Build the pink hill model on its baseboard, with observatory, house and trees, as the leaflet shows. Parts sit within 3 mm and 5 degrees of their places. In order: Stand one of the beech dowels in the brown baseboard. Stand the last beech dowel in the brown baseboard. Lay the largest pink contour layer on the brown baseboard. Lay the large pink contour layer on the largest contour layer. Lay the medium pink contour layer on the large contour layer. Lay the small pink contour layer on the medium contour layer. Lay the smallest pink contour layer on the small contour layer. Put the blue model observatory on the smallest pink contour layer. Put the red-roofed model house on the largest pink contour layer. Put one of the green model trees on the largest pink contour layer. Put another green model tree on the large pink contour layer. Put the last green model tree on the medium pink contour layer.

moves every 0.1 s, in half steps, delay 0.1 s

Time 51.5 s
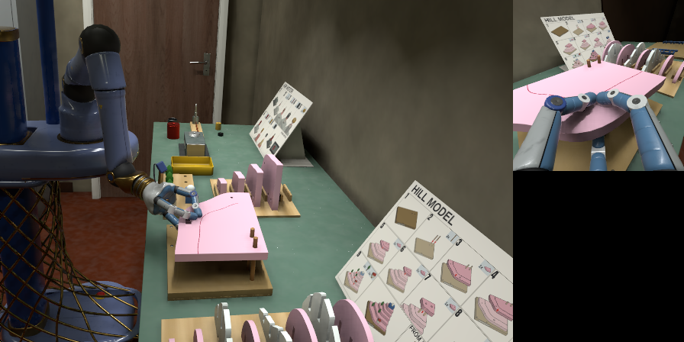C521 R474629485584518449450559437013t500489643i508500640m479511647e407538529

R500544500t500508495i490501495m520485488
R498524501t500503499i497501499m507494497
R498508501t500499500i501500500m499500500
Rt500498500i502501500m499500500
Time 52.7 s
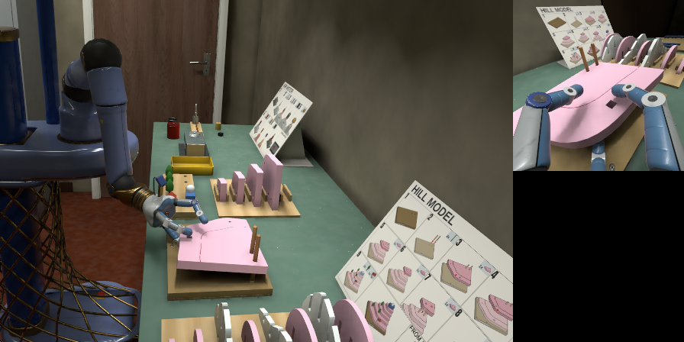C521 R474634485584518449449559437062t500461647i532518646m465520647e408543527

Rm496502499
Rm496502499
R500502500i501501500
R500502500501500502500m496503499
R502502499501500504500
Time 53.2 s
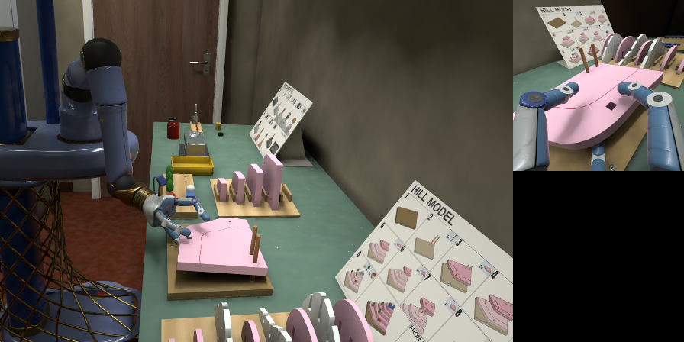C521 R474634485584519449449559437067t500459647i535520647m463521647e408542527

R501504497505500507500
R501504497506500510500
R501504497507500512500m496503500
R503502497508500514500
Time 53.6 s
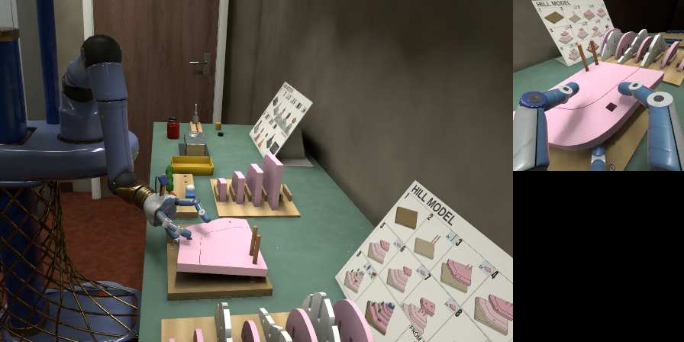C521 R475635485583525450446558439067t500459647i535521647m464520646e408539529

R503502497509500516500m495504501
R501502497509500516500m495505501
R487502505506500510500
R471500514502500506500
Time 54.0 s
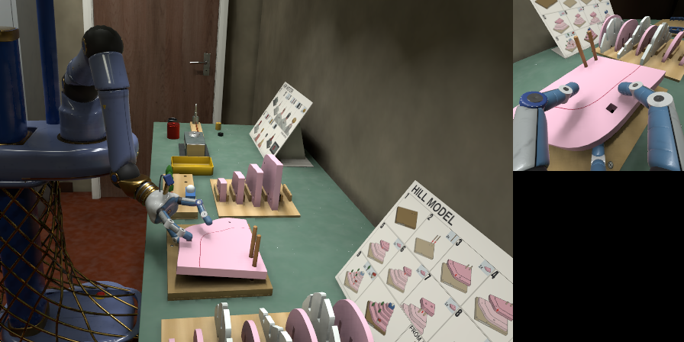C521 R475636484580536452440556443068t500459647i535521647m462521647e407534531

R463500519
R461498520e493488503
R463486519501500502500
R466468518500500506500
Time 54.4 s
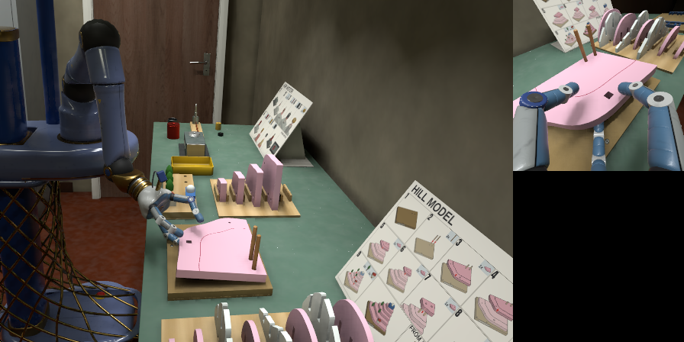C521 R467635488579538452439555444069t500459647i535521647m461523647e405531532

R485434510501498513500m500499500
R506408500503498518500m504497500
R529398491504500522500m505496500
R541400484503500523500
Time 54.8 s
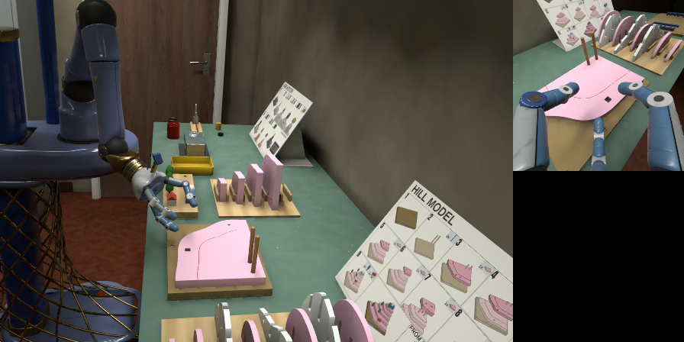C521 R465621489575547453434550444069t500459646i535521647m461523647e399514545

R548404481503498523500
R546410480504498520500
R536428483502500516500
R525448488503500512500
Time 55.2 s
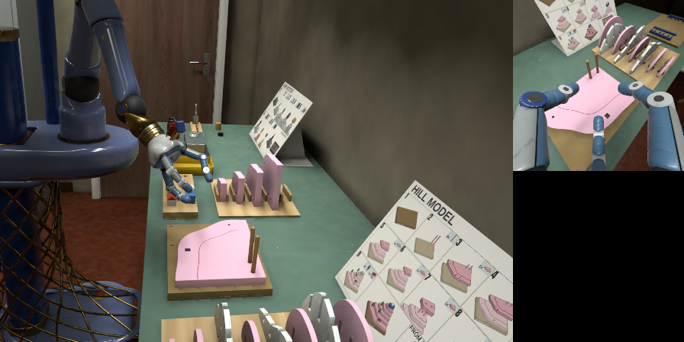C521 R475602485568559456428541444067t500459646i535521647m464521647e394505554

R513474495500500506500
R503490497
R503498501500500500500
R500500500
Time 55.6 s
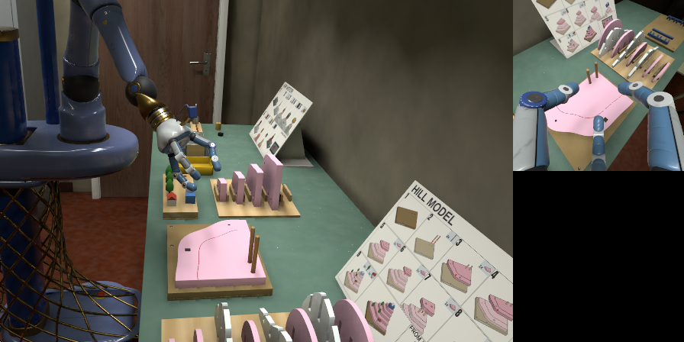C521 R477597484565562456426538445067t500459646i535521647m464521647e392504554

hold
hold
hold
R509496522498496505500t500505500i496497500m505497500
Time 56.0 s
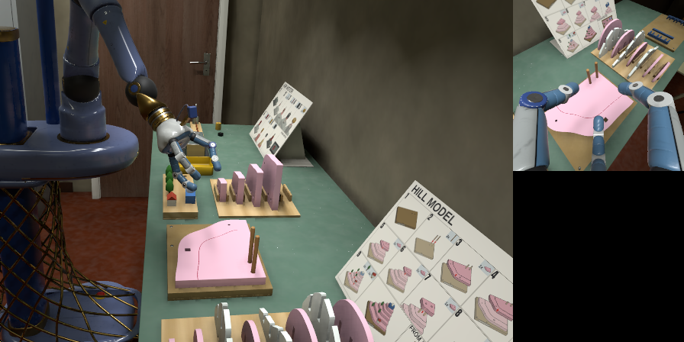C521 R477597484565562456426539445067t500459646i535521647m464521647e392504554

R519490548498494512500t500510500m509495500
R531486576496490517500t500505500i496497500m505497500
R537482593496488521500t500505500i495497500m505497500
R543482601494488524500i495498500
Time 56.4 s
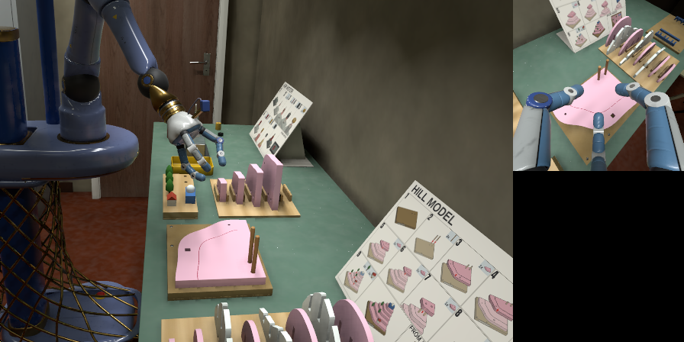C521 R483595498561567458426529439053t500466647i531518647m470517647e395501563

R542482606494486524500t500503499i497498499m504498499
R542482606494486524500t500509497i490494496m512493496e510490548
R541486602494488524500t500500501i499499500m501500500e511494539
R542492604493488525500t500498501e520500535
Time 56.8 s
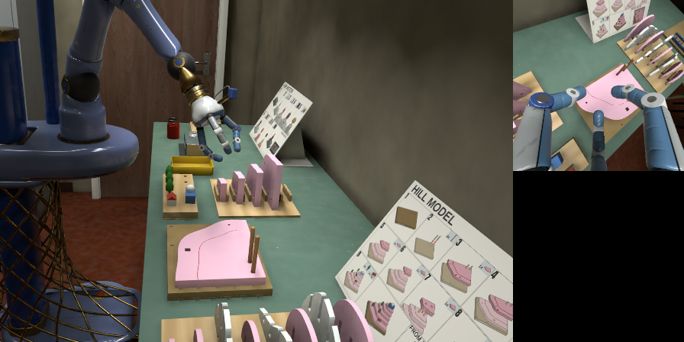C521 R492592520552576461429514431037t500473645i524513645m478513645e398499575

R542496606491488525500e526504533
R542502604488488524500m497501501e533508530
R540508605486488525500
R541514607484490526500m499500500
